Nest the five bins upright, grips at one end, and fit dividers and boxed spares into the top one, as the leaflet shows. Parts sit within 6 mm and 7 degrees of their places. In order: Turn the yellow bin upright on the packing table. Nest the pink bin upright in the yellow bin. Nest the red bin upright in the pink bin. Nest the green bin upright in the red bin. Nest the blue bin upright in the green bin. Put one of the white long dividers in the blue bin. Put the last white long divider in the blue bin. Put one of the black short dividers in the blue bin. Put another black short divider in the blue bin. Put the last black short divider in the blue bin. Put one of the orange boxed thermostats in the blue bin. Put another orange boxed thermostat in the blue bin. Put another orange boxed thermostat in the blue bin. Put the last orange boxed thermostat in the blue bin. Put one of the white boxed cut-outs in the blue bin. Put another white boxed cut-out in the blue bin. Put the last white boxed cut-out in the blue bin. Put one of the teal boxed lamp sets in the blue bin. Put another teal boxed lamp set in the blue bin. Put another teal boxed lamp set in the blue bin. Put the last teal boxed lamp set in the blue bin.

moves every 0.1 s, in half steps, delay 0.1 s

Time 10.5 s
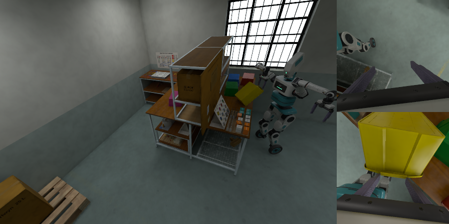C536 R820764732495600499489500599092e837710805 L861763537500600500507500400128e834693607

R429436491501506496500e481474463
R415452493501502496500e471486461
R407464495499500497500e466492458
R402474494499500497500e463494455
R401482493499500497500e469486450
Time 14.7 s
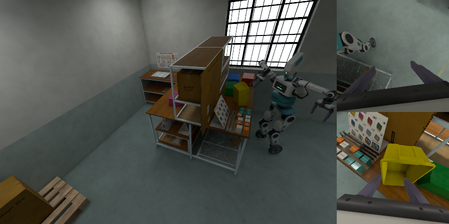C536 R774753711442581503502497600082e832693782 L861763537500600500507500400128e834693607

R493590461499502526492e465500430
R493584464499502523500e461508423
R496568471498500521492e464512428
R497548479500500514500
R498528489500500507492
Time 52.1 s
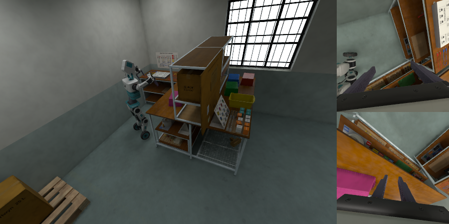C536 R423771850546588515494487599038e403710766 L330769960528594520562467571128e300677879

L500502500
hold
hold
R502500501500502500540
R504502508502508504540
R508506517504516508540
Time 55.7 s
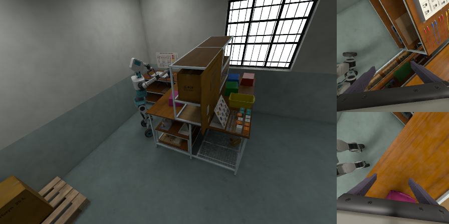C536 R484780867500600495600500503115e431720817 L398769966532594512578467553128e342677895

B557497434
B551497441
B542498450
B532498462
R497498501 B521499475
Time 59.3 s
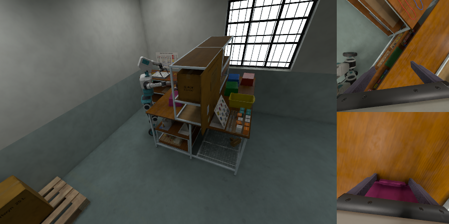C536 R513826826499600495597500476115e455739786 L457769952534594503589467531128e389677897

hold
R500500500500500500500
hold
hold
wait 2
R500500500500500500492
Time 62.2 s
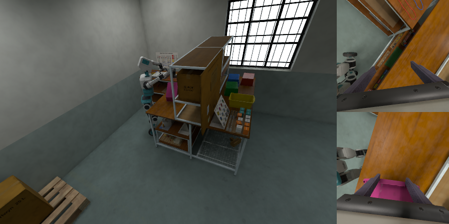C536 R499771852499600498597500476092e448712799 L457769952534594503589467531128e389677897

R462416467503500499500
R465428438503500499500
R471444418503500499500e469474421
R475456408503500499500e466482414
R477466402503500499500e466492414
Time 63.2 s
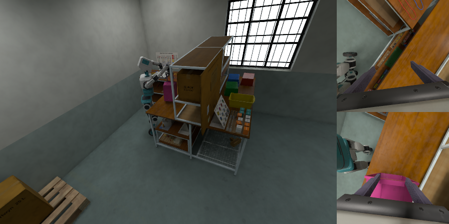C536 R482741814502600506597500476092e430702763 L457769952534594503589467531128e389677897

R486510425502500501500e471524447
R485514429502500501500e472524452
R489514442
R491514456
R496512478499500502500
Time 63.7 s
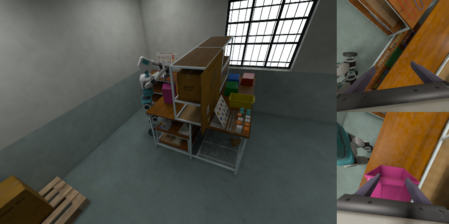C536 R477741794503600508597499476092e422708748 L457769952534594503589467531128e389677897

hold
hold
hold
R500500500500500500500
hold
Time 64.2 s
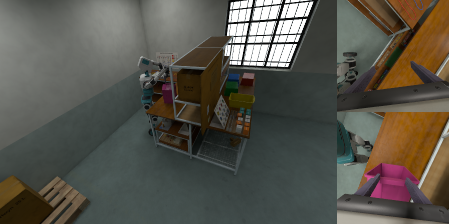C536 R476742791503600508597499476092e420709747 L457769952534594503589467531128e389677897

hold
hold
hold
R502498501500500500514
hold
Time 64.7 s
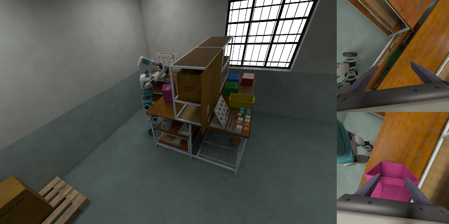C536 R476742791503600508597499476092e420709746 L457769952534594503589467531128e389677897

hold
hold
R501500503
R505496518499500502500
R506492538496500502492
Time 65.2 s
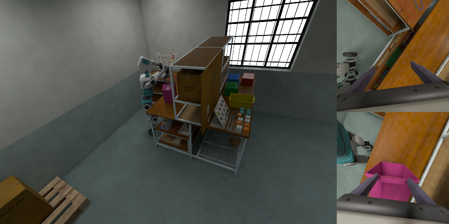C536 R477741792503600508597499476106e421709747 L457769952534594503589467531128e389677897

R498492557486498503500e514456551
R485496565472496505500e507434575
R468510561457494507492e509434590
R455530552448494509500e515452592
R448554535453494509492e518474570
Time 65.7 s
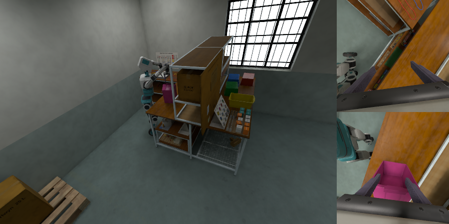C536 R474741806498599487598499479090e424696764 L457769952534594503589467531128e389677897

R446574516461494507500e516490547
R448586501469496506492e517500528
R451588494475498505500e520508521
R456584494479498505492e521510519
R462574496484498506500e520512523
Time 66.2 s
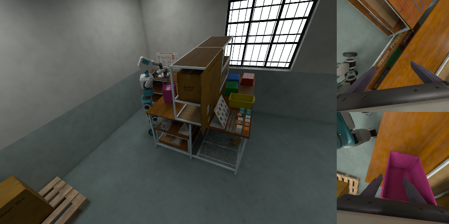C536 R459761810494587452599498484074e429693777 L457769952534594503589467531128e389677897

R471554497488498504492
R482534498
R493516500497500501492
R497504501
hold
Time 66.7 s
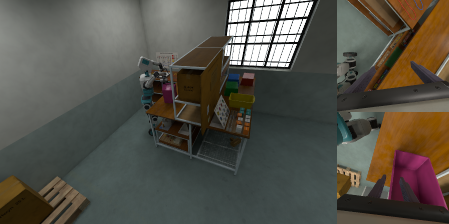C536 R452775809493581442599499486050e433695782 L457769952534594503589467531128e389677897

R500500500
R499504497502500501490
R497516486
R497530476501500498500
R495536472
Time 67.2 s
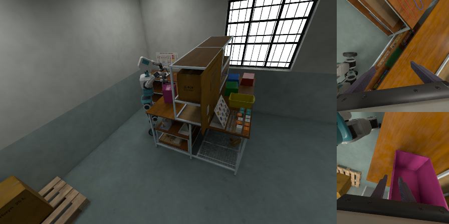C536 R452776808492582443599499486040e433696780 L457769952534594503589467531128e389677897

R495536472
R495534475e502508482
R497528479e501506488
R500516490
hold
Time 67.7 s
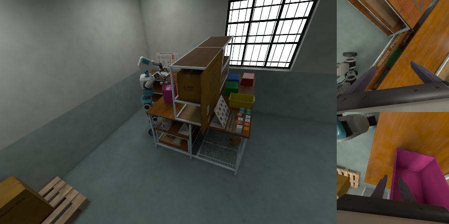C536 R451786801493582443599498486040e434699775 L457769952534594503589467531128e389677897

hold
R499500502500500500460
hold
hold
hold
hold
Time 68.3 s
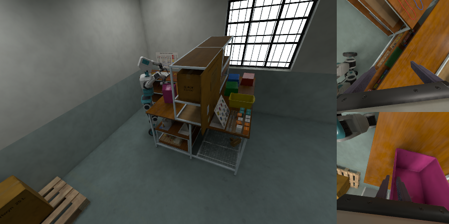C536 R451786801493582443599498486014e434699775 L457769952534594503589467531128e389677897

hold
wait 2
R500482500506502499500
R501464503512504496500
R503446507524508490500
R503436517532514485500
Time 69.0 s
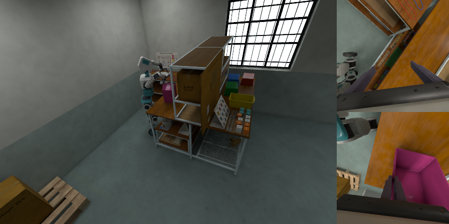C536 R451783801492585448599499484009e432699770 L457769952534594503589467531128e389677897

R509444530535522480500
R512460542535530478500e461494464
R517476553530536477500e472492481
R520488559527540477500e483490493
R522492561526542476500e487488501
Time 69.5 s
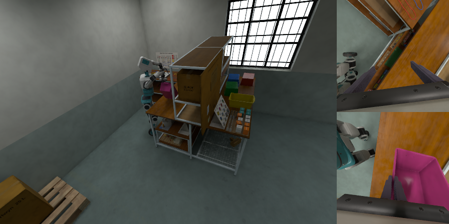C536 R453770811501598481591492459009e420698756 L457769952534594503589467531128e389677897

R526490558522542474500e496494502
R528490558521544473500e504498508
R531490557518546474500
R535488555514546473500
R539486553511546473500
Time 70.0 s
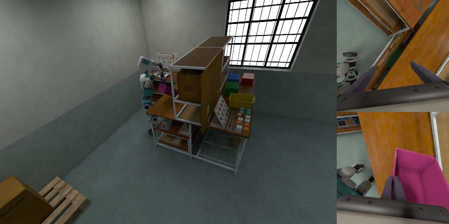C536 R461768828521598500561487422009e419696758 L457769952534594503589467531128e389677897

R541486550508548474500e508466566
R543484546505548475500e514470575
R545482545504548473500
R543480544502548475500
R542476541500548476500
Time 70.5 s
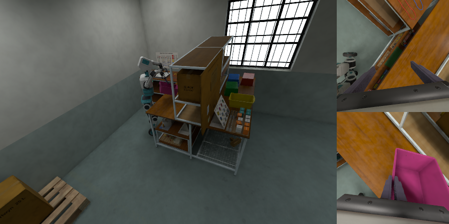C536 R473765841544589492515484402009e421686778 L457769952534594503589467531128e389677897

R544470539498550474500
R544464535497550476500
R542460531496548478500e494504612
R539458529493546481500e501518605
R536456525492542483500e518532587
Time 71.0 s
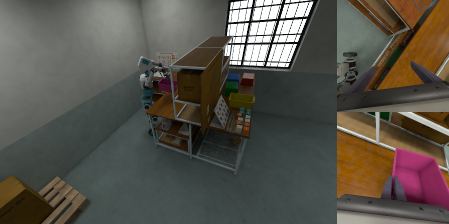C536 R485756852552578466462485409009e421683808 L457769952534594503589467531128e389677897

R526466518495530487500e518532563
R517476511496518492500e507522543
R508486503498508496500
R502494501498502499500
hold
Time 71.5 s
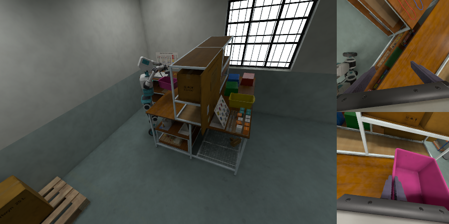C536 R491749856548572450438488423009e424690824 L457769952534594503589467531128e389677897

R498498499496500502500
hold
hold
B498500496
B495500489
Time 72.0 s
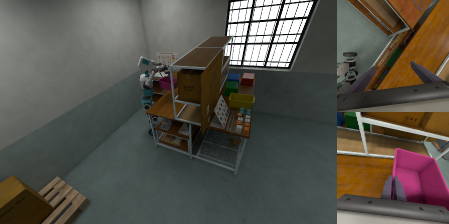C536 R491749856548572449438487423009e424690825 L457769952534594503589467531128e389677897

B491500481
B487500473
R498498499496500502500 B483501466
L499500497 B480501459
R497498498 B478501453
